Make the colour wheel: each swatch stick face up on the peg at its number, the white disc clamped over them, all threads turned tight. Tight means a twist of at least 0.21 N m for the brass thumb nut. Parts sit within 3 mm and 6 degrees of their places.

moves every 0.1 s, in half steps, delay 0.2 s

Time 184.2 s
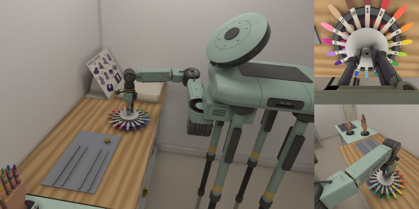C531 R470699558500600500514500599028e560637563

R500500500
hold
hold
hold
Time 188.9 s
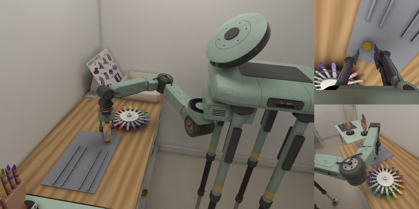C531 R446701504500600500403500476041e520645554

R499508503
hold
hold
hold
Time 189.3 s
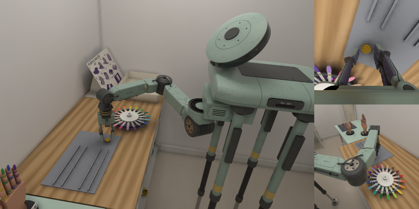C531 R445706503500600500404500473041e519647554

R502506499
R503514498
R503520498
R502520499
R500516500
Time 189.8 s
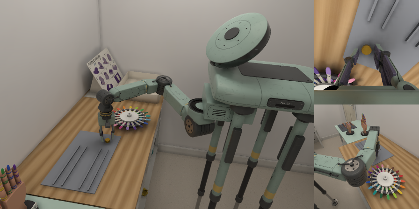C531 R445707503500600500404500473041e520648554

R500512500
R500508500
hold
hold
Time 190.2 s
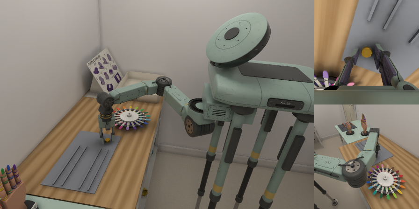C531 R446710503500600500404500473041e520650555

hold
R500500500500500500483
hold
hold
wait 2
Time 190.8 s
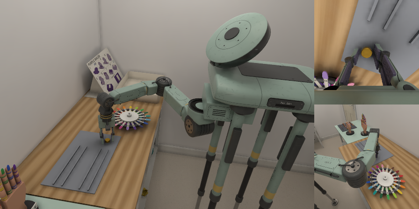C531 R446711503500600500404500473037e520650555

hold
hold
hold
R500488500
R500476500
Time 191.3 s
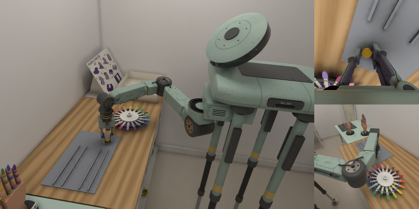C531 R446711503500600500404500473028e520650555

R502456503500498500500
R504440509500494500500
R514432532500482500500
R526436557500468500500
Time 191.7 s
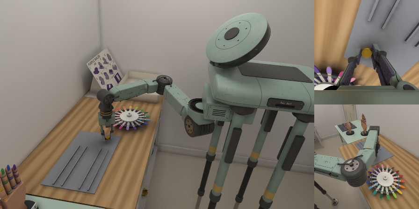C531 R446705503500600500404500472028e520648555

R539450592500448500500
R550468615500434500500
R556486628500426500500
R561496635502422499500e598502524
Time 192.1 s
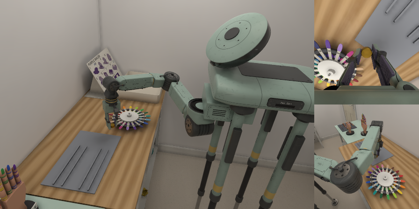C531 R451693514500600500413500451028e529643558

R558500630502424499500e589496515
R555500627502426499500e582500511
R547502603500438500500e558514507
R535504578502454499500
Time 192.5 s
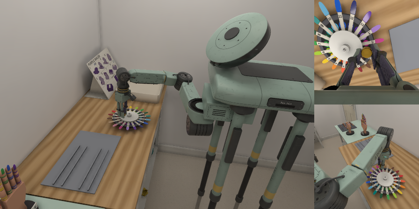C531 R463692542500600500449500414028e549645563

R520510544502472499500
R508512519502488499500
R501514504
R498512501
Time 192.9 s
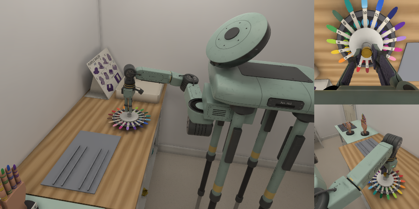C531 R470693558500600499481499402028e559647565

R500510500
hold
hold
hold
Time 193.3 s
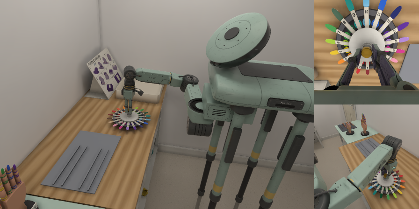C531 R470695559500600500483500402028e559648565

hold
hold
R499500498
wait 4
R499498498501500502500
R499502498
R499506498
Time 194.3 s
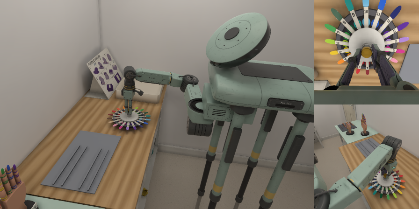C531 R470695559500600500483500402028e559649565

R500510500
R500512500
R500512500
hold
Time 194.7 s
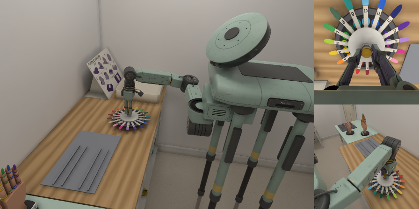C531 R470696559500600500483500402028e559649565

R500500500
hold
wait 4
R500502500500514500500
R500502500500534500500
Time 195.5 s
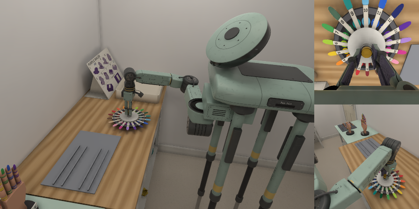C531 R470698559500600500483500402028e559650565

R500502500500568500500
R500502500498596501500
R500502500498610501500
R500502500500614500500
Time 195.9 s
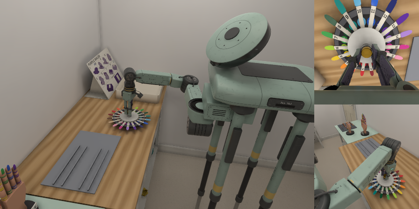C531 R470698559500600500459500409028e559649565

R500502500500616500500
R500502500500614500500
R500502500500616500500
R500502500500614500500
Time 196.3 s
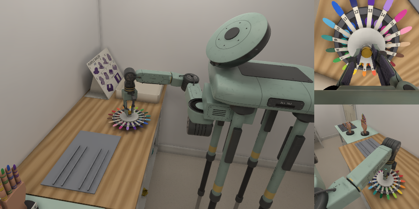C531 R470698559500600500406500465028e560646565

R500502500500614500500
R500502500498614501500
R500502500498616501500
R500502500500616500500
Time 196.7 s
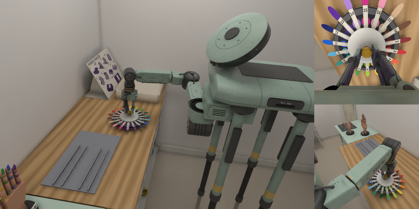C531 R470698559500600500410500544028e560642564

R500502500499616498500
R500502500499612498500
R500502500500612500500
R500502500500612500500
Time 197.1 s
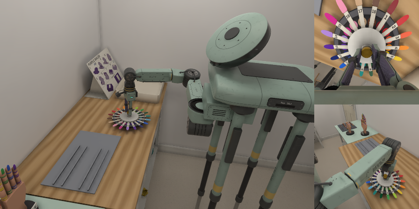C531 R470698559500600500472500596028e561638563

R500502500500614500500
R500502500500616500500
R500502500500612500500
R500502500500614500500e498480494
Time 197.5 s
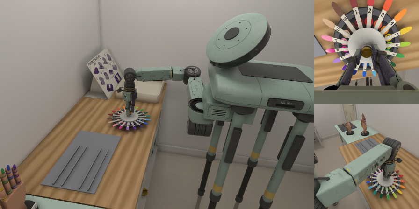C531 R470698559500600500550500587028e560633562

R500500500498614501500e501506502
R500500500498616501500e502510503
R500500500498614501500
R500500500500614500500e501504502
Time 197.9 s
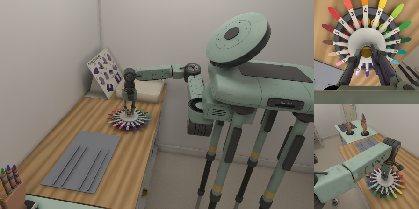C531 R470698559500600501594500534028e560630561

R500500500500612500500
R500500500500610500500e501492497
R500500500500596500500
R500500500500572500500
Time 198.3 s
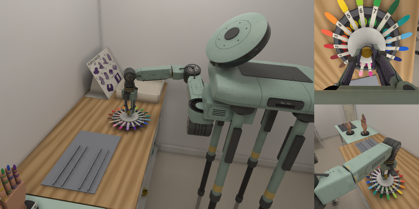C531 R470698559500600500585500447028e560630561

R500500500500540500500
R500500500500516500500
hold
hold
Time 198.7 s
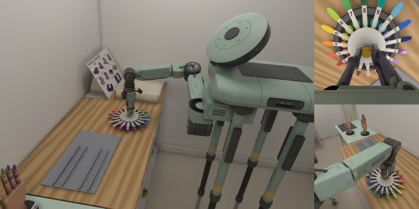C531 R470698559500600500548500412028e560627560

R500500500500484500510
R500500500500464500508
R500500500500434500500
R500500500500404500500
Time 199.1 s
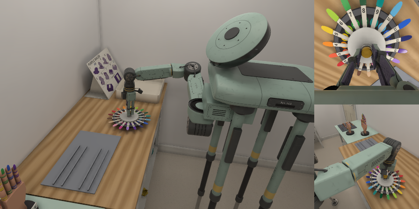C531 R470698559500600500548500413028e560627560

R500500500500388500500
R500502500500388500500
R500500500500388500500
R500500500500386500500
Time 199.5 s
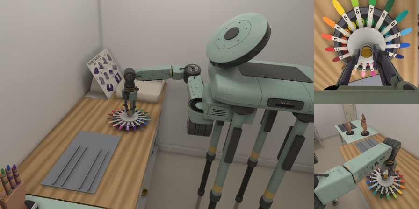C531 R470698559500600500590500456036e560631561

R500500500500386500500
R500500500500388500500e500530507
R500500500500386500500
R500500500500386500500
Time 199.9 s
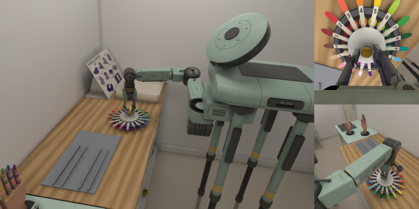C531 R470698559500600500594500533036e560636563

R500502500500386500500
R500500500500386500500
R500500500500386500500
R500500500500386500500
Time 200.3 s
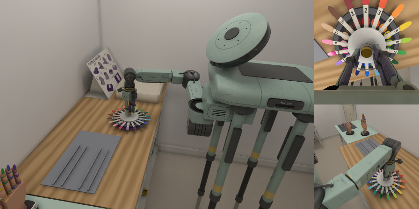C531 R470698559500600500540500592036e560642564

R500500500500388500500
R500500500500386500500
R500500500500384500500
R500500500500388500500
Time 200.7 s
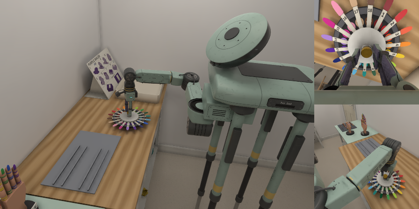C531 R470698559500600500462500593036e560645564

R500500500500388500500
R500500500500388500500
R500500500500386500500
R500502500500388500500
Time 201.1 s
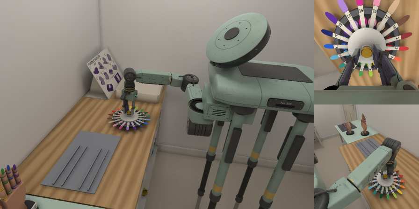C531 R470698559500600500411500545036e560648565

R500502500500388500500
R499500498500386500500
R499498498500386500500
R500500500500390500500
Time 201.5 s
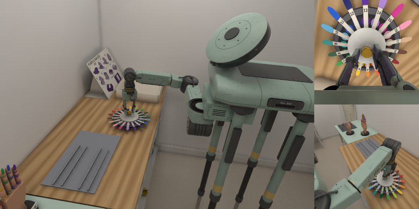C531 R470698559500600500410500457036e559650565

R501500502500406500500
R500500500500426500500
R500500500500460500500
hold
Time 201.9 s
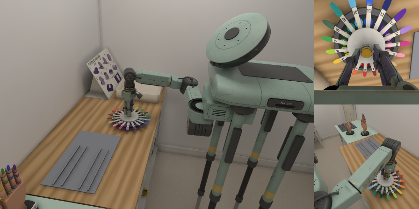C531 R470698559500600500464500407036e559652565

hold
hold
R500502500500516500488
R500502500500536500500
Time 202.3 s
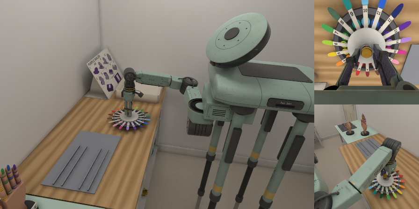C531 R470698559500600500482500402036e559653565

R500502500500568500500e500500500
R500500500500594500500
R500500500500610500500
R500500500500614500500
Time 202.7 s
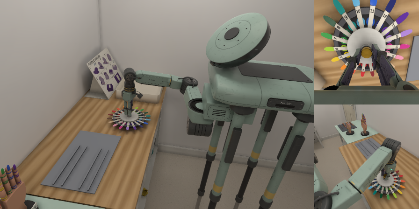C531 R470698559500600500457500410028e559652565

R500500500500614500500
R500500500500614500500
R500500500500612500500e504494499
R500500500500616500500
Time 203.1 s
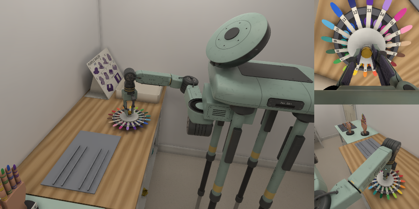C531 R470698559500600500405500468028e559650565

R500500500500612500500
R500500500500612500500
R500500500500614500500
R500500500500614500500
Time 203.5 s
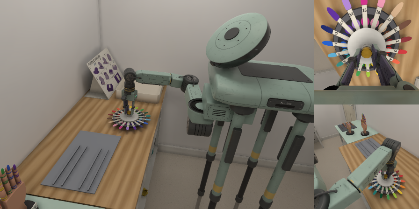C531 R470698559500600500411500546028e560648565

R500500500500616500500
R500500500500614500500
R500500500500614500500
R500500500500616500500e503486498
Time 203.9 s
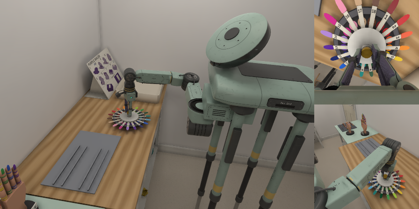C531 R470698559500600500463500593028e560645564

R500500500500612500500
R500500500500612500500
R500500500500614500500
R500500500500612500500
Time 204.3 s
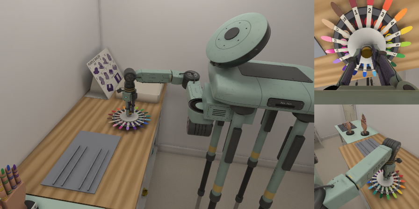C531 R470698559500600500541500591028e560641564

R500500500498614501500
R500500500500616500500
R500498500500612500500e501480494
R500498500500612500500
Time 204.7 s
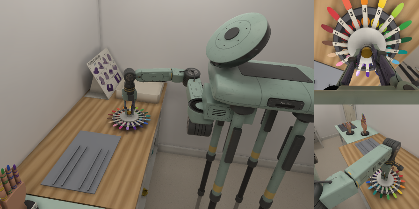C531 R470698559500600500597500523028e560637563

R500498500500612500500
R500498500500612500500
R500498500500594500500
R500498500500570500500
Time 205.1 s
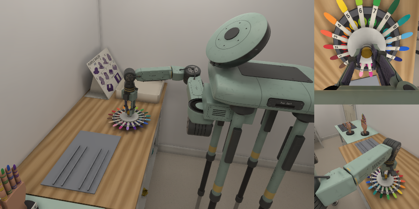C531 R470699559500600500589500454028e560632561

R500498500500542500500
hold
hold
hold
